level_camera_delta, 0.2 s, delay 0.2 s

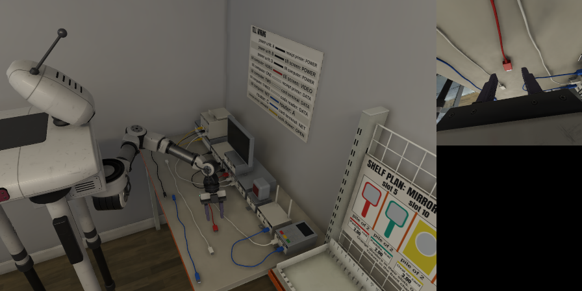R -14 991 940, 10 90 -41, 97 0 23, 52. Base. Camera 1850, 0 55 84, 100 0 0

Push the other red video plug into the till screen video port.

R497502501500502500500
